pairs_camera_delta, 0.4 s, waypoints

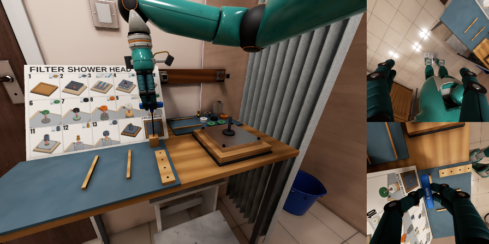R -100 -56 400, 7 93 37, 20 35 -92, 11, tips 0 -14 145, 12 12 146, -12 15 146. L -298 -93 -136, 5 90 42, 59 -37 72, 126, tips 0 75 145, 12 -74 147, -12 -74 147. Base. Head -52 22. Camera 252, 0 -93 -37

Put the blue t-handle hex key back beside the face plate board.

R: position x=+0 y=+2 z=+1 rotation rx=+0.0 ry=+0.2 rz=+0.2 grip=-11 thumb thumb_x=+0 thumb_y=+19 thumb_z=-9 index index_x=+0 index_y=-12 index_z=-5 middle middle_x=+0 middle_y=-21 middle_z=-10 | L: position x=+0 y=+0 z=+1 | base forward=+0 left=+0 turn_left=+0.0
